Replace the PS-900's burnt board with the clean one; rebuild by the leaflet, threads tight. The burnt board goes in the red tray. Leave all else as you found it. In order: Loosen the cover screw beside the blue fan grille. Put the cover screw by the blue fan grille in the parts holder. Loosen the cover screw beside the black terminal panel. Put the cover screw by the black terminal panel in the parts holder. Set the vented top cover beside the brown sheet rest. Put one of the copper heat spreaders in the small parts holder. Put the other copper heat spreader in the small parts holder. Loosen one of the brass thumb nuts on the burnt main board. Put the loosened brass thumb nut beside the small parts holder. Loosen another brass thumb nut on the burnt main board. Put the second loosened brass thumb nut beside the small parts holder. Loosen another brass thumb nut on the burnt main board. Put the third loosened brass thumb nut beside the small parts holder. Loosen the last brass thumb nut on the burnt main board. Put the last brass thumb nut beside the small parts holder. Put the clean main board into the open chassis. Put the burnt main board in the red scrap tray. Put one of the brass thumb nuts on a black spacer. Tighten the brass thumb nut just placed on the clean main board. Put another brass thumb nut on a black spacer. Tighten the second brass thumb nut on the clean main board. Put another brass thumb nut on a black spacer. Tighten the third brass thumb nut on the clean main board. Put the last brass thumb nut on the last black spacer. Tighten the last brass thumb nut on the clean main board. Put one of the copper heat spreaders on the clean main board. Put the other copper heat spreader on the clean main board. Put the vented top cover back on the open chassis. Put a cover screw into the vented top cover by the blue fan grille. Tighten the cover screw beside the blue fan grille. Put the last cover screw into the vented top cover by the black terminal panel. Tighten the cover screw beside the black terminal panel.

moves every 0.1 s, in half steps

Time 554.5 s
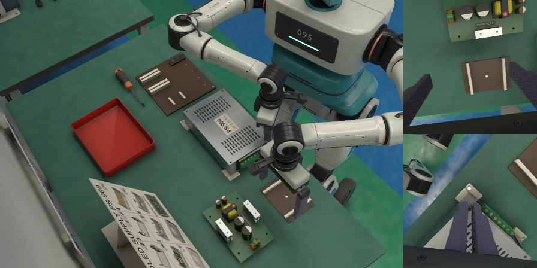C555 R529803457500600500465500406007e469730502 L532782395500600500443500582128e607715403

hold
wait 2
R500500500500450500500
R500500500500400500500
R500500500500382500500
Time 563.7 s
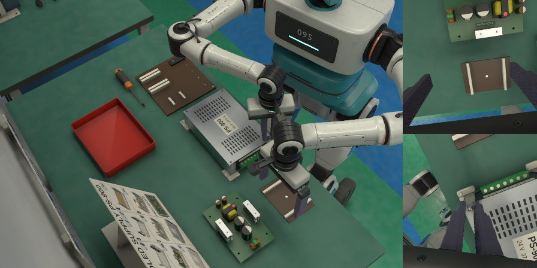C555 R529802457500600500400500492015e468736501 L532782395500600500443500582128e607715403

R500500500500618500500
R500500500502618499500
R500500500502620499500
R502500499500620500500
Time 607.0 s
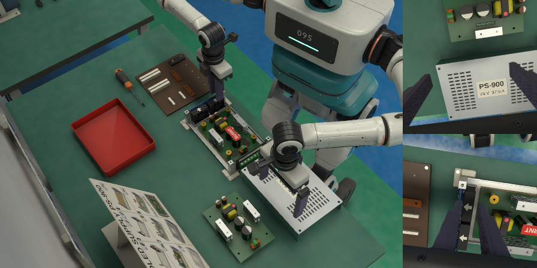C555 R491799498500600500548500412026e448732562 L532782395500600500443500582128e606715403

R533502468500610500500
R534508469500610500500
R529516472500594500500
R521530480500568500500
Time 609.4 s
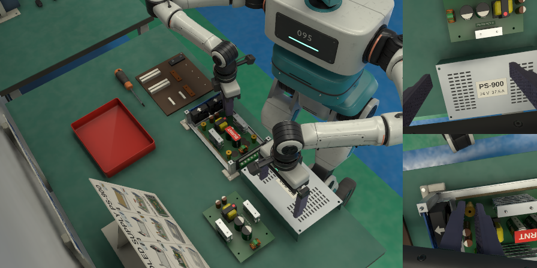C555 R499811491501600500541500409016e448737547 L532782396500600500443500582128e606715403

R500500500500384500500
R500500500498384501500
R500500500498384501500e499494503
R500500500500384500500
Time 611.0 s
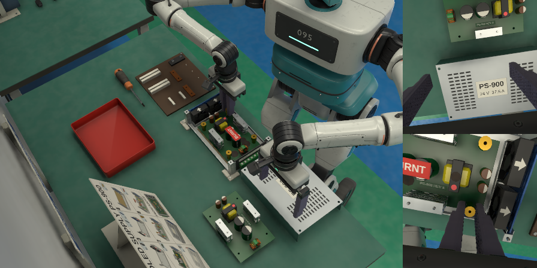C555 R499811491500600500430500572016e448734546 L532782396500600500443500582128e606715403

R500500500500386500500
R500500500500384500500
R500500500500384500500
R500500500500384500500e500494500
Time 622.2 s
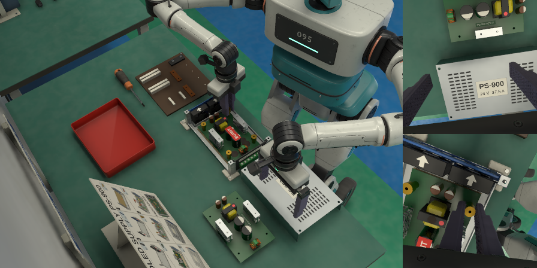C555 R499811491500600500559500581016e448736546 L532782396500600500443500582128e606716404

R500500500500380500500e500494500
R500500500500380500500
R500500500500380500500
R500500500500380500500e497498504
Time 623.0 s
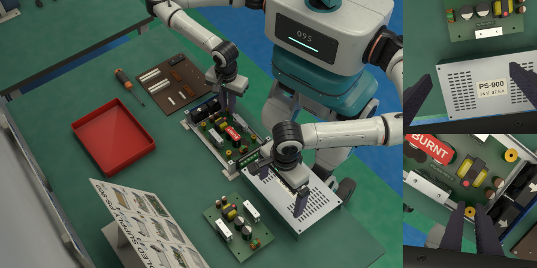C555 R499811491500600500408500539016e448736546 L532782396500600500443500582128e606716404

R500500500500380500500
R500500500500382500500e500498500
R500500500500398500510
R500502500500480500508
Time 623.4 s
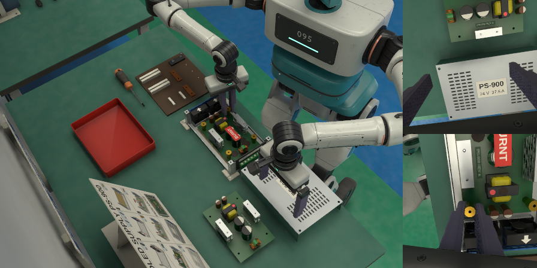C555 R499811491500600500410500456016e448735546 L532782396500600500443500582128e606716404

R500502500500570500500e500496500
R500502500500612500500
R500500500500620500500
R499500498500620500500
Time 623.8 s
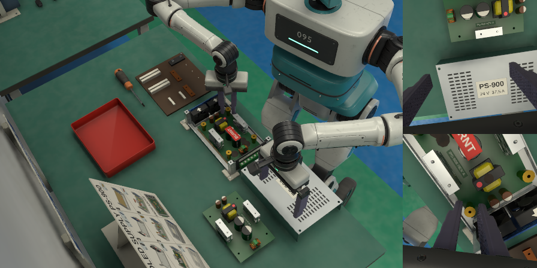C555 R499811491500600500401500511025e448735546 L532782396500600500443500582128e606716404

R500500500500620500500e497500504
R500500500500620500500
R500500500500618500500
R500500500500618500500e500500500
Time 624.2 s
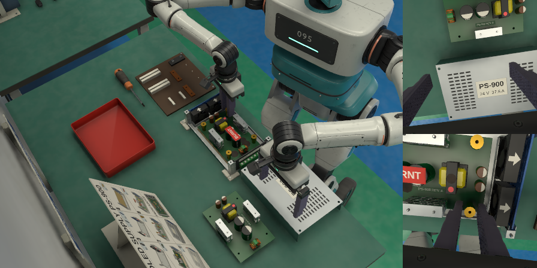C555 R499811491500600500457500590024e448736546 L532782396500600500443500582128e606716404

R500500500500620500500
R500500500499620498500
R500500500500618500500e499496503
R500500500500618500500
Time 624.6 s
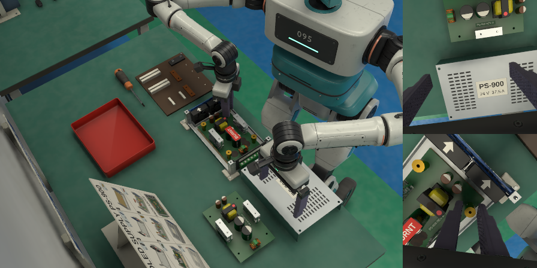C555 R498811491500600500544500590024e448736546 L532782396500600500443500582128e606716404

R500500500500620500500
R500500500500620500500
R500500500500618500500
R500500500500618500500e499498503
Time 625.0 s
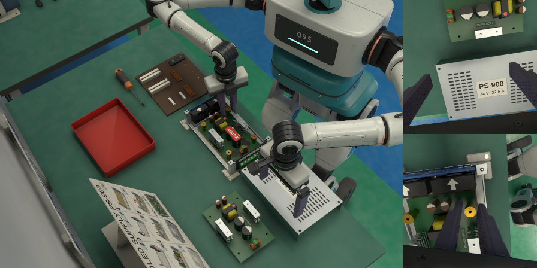C555 R499811491500600500598500522024e448737547 L532782396500600500443500582128e606716404

R500500500500620500500
R500500500500620500500
R500500500500618500500
R500500500500618500500e500498500
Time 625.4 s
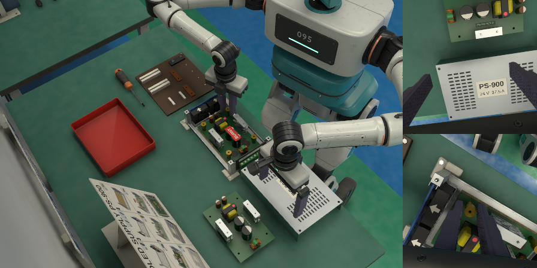C555 R498811491500600500578499437024e448737547 L532782396500600500443500582128e606716404

R500500500500620500500
R500500500500620500500
R500500500502618499500e501500497
R500500500502618499500
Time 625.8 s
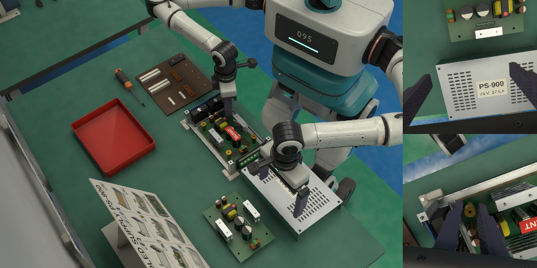C555 R498811491501600500499500400024e448737547 L532782396500600500443500582128e606716404

R500500500500612500476
R500500500500570500500
R500500500500526500500
hold
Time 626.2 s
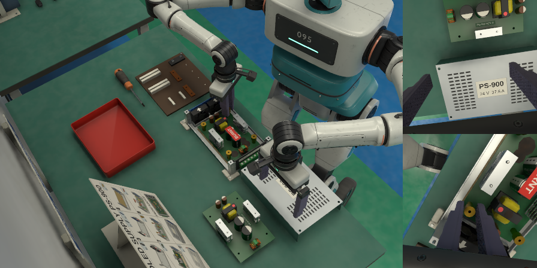C555 R499811491500600500448500415017e448738547 L532782396500600500443500582128e606716404

hold
hold
hold
R500500500500450500500
R500500500500400500500e501492497
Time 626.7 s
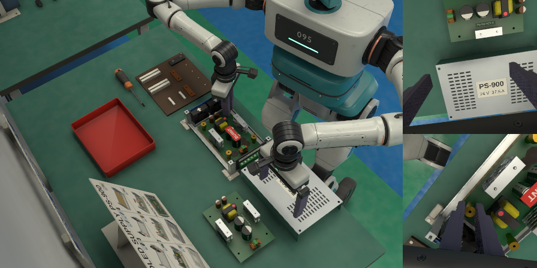C555 R498811491501600500471500404016e448738547 L532782396500600500443500582128e606716404

R500500500500382500500
R500500500500380500500
R500500500498380501500
R500500500498382501500e502496499
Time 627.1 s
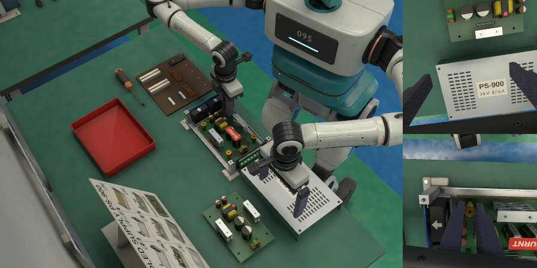C555 R498811491500600500557500418016e448737547 L532782396500600500443500582128e606716403

R500500500500382500500
R500500500500380500500
R500500500500380500500e501496497
R500500500500380500500
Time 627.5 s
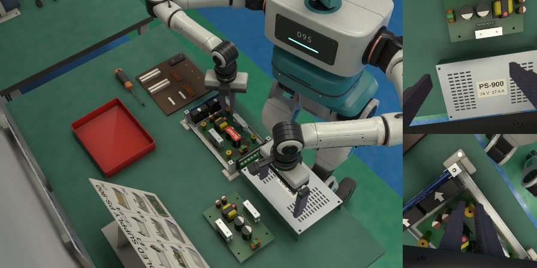C555 R499811491500600500600500493016e448737546 L532782396500600500443500582128e606716404

R500500500500380500500
R498500501500382500500e499498503
R498500501500382500500
R498500501500380500500
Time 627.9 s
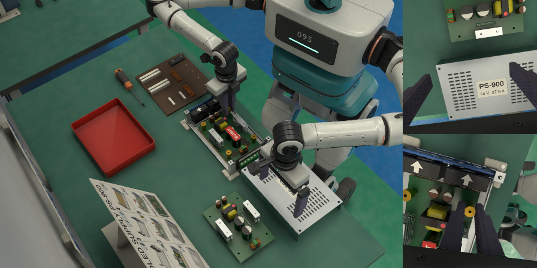C555 R499811491500600500575500566016e448736546 L532782396500600500443500582128e606716404

R498500501500380500500e499496503
R498500501500380500500
R498500501500382500500
R498500501500382500500e499496503
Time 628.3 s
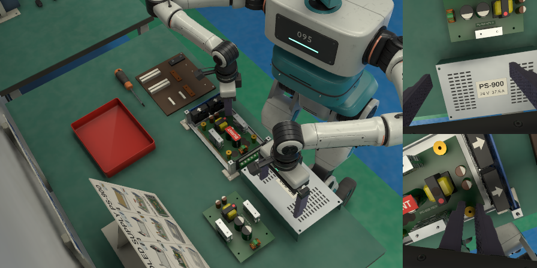C555 R499811491500600500495500600016e448736546 L532782396500600500443500582128e606716404

R497500499500380500500
R497500499500380500500
R497500499500382500500e499498503
R497502499500382500500
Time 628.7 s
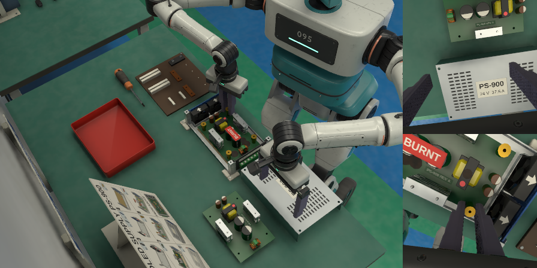C555 R499811491500600500413500549016e448736546 L532782396500600500443500582128e606716404

R499502498500380500500
R499502498500380500500e501496497
R499502498500382500500
R499502498500398500510
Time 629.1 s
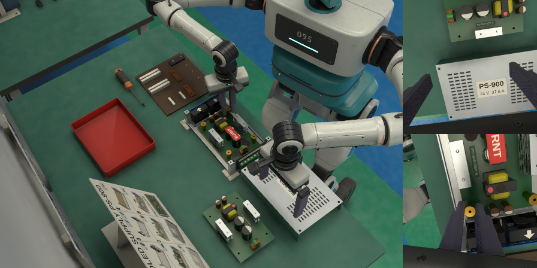C555 R499811491500600500407500464016e448735546 L532782396500600500443500582128e606716404

R499502498500480500508
R499502498500570500500e501498497
R499502498500612500500
R500502500500620500500
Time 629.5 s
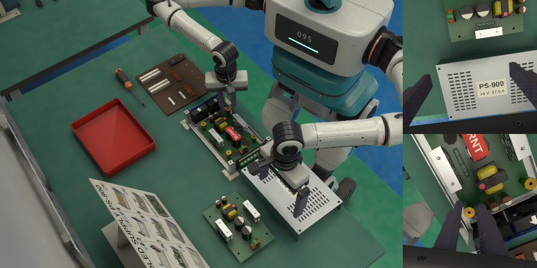C555 R498811491500600500401500511024e448735546 L532782396500600500443500582128e606716404

R501500502500620500500
R500498500499620498500e500496504
R500500500499620498500
R500500500500620500500
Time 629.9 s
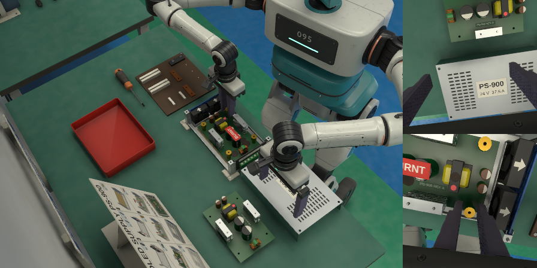C555 R498811491500600500447500585024e448736547 L532782396500600500443500582128e606716404

R500500500500618500500
R500500500500618500500e501498497
R500500500500620500500
R500500500500620500500
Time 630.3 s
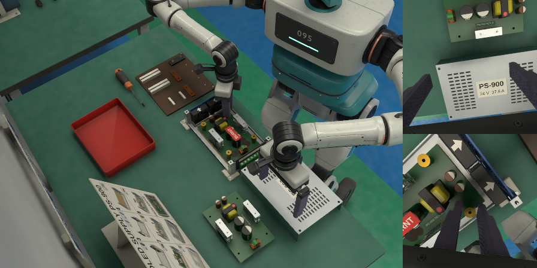C555 R498811491500600500534500594024e448736546 L532782396500600500443500582128e606715403

R500500500499618498500e500500504
R500500500499618498500
R500500500500620500500
R500500500500620500500
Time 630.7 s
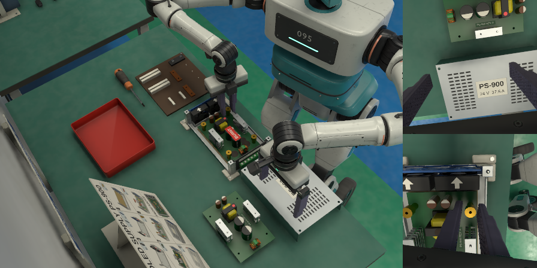C555 R498811491500600500591500543024e448737547 L532782396500600500443500582128e606716403

R500500500500618500500e500496500
R500500500500618500500
R502500499500620500500
R500500500500620500500
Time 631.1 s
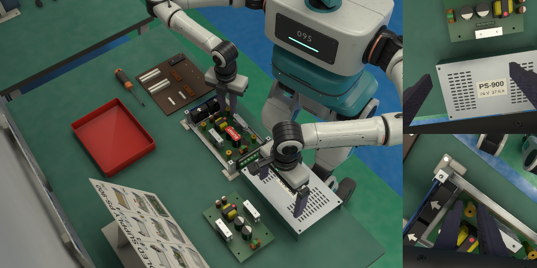C555 R499811491500600500584500446024e448737547 L532782396500600500443500582128e606716403

R500500500500618500500e500498500
R500500500500618500500
R500500500500620500500
R500500500500620500500
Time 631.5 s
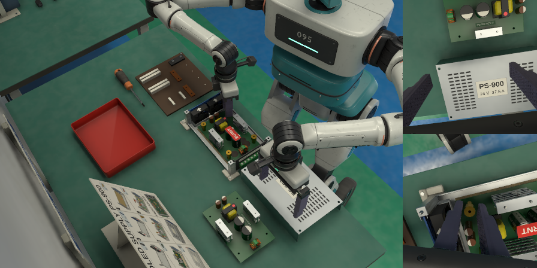C555 R498811491500600500510500400024e448737547 L532782396500600500443500582128e606716404

R501500502502618499500e501498497
R500500500500610500475
R499500498500570500500
R500500500500526500500
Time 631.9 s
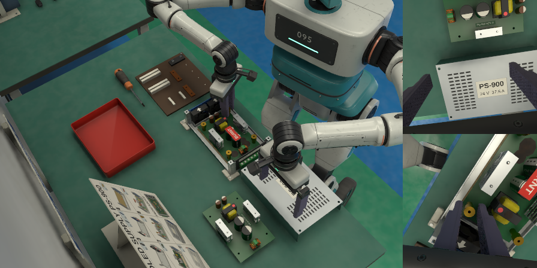C555 R498811491500600500450500414024e448737547 L532782396500600500443500582128e606716404

hold
hold
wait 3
R500500500500450500500
R500500500500400500500
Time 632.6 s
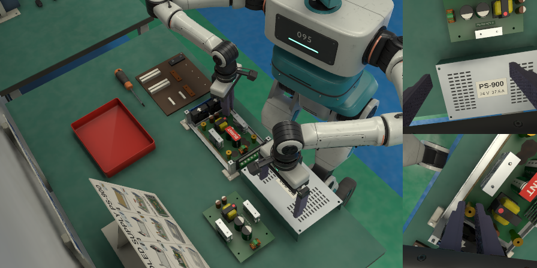C555 R498811491500600500461500408016e448737547 L532782396500600500443500582128e606716404

R500500500500382500500e500494500
R500500500500382500500
R500500500500382500500
R500500500500380500500
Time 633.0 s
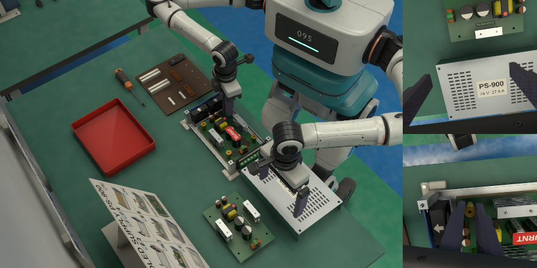C555 R498811491500600500547500412016e448737547 L532782396500600500443500582128e606716403

R500500500500380500500e500494500
R500500500500380500500
R500500500500382500500
R500500500500382500500
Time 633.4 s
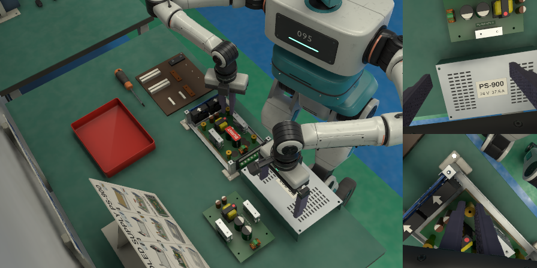C555 R499811491500600500598500482016e448737546 L532782396500600500443500582128e606716403

R500500500500380500500e500496500
R498500501500380500500
R498500501500380500500
R498500501500380500500e500498500
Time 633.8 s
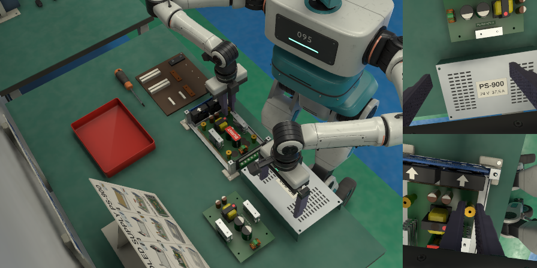C555 R499811491500600500582500557016e448737546 L532782395500600500443500582128e606716404

R498500501500382500500
R498500501500382500500
R498500501500380500500e499496503
R500500500500380500500
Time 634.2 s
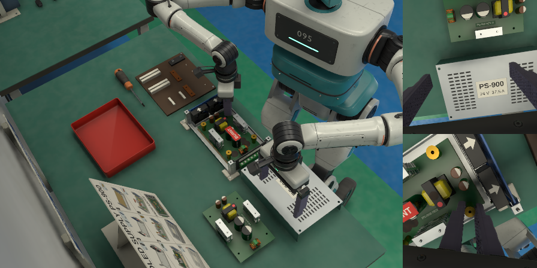C555 R499811491500600500507500600016e448736547 L532782396500600500443500582128e606716403

R500500500500382500500
R499498498500382500500
R499498498500380500500e501494497
R500500500498380501500
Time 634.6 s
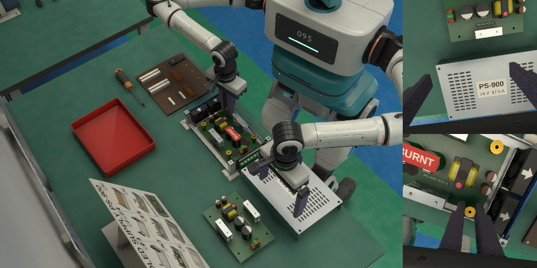C555 R499811491501600500419500559016e448736546 L532782396500600500443500582128e606716404

R500500500498380501500
R500498500500390500500
R500496500500432500500e500492500
R500494500500476500500
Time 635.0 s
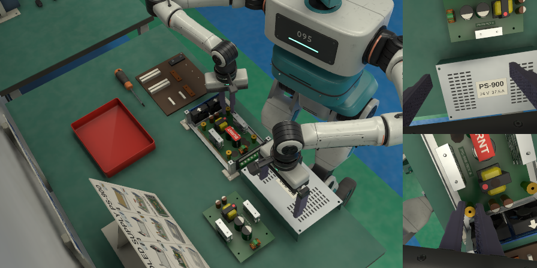C555 R499811491501600500401501489016e448735547 L532782396500600500443500582128e606716404

hold
R500498500500500500500
hold
R500500500
R500498500
